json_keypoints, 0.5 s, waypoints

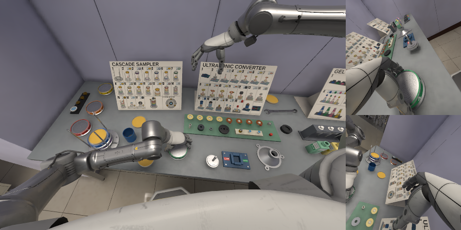R 580 -233 1152, 0 0 -100, 50 86 0, 93, tips 10 -3 134, 25 105 136, 7 106 135, -11 106 132. L 376 -80 830, 0 0 -100, -9 100 0, 104, tips 9 11 132, 25 -111 135, 7 -111 135, -12 -113 131. Base. Camera 127 -13 1483, 58 -9 -81, -16 -99 0
{"right": {"points": [579.3, -233.2, 1272.1, 551.3, -281.8, 1151.9, 607.9, -184.5, 1152.2], "thumb": [9.8, -3.4, 134.0], "index": [25.4, 105.1, 135.5], "middle": [6.6, 105.7, 135.5], "ring": [-11.4, 105.7, 131.7]}, "left": {"points": [375.9, -79.7, 949.7, 370.4, -18.1, 829.7, 381.2, -141.3, 829.7], "thumb": [8.6, 11.4, 132.4], "index": [24.9, -111.3, 135.0], "middle": [6.7, -110.9, 135.2], "ring": [-11.6, -112.6, 131.0]}, "base": [0.0, 0.0, 0.000]}

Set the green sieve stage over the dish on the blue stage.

{"right": {"points": [579.3, -233.5, 1272.0, 551.3, -282.1, 1151.9, 607.9, -184.6, 1152.1], "thumb": [9.7, -4.2, 133.8], "index": [25.3, 105.0, 135.5], "middle": [6.6, 105.8, 135.5], "ring": [-11.4, 105.8, 131.7]}, "left": {"points": [375.6, -79.6, 946.7, 370.8, -27.1, 826.7, 380.1, -131.9, 826.6], "thumb": [8.6, 5.2, 133.5], "index": [24.9, -100.7, 136.4], "middle": [6.7, -103.8, 135.4], "ring": [-11.5, -101.0, 131.0]}, "base": [0.0, 0.1, 0.000]}
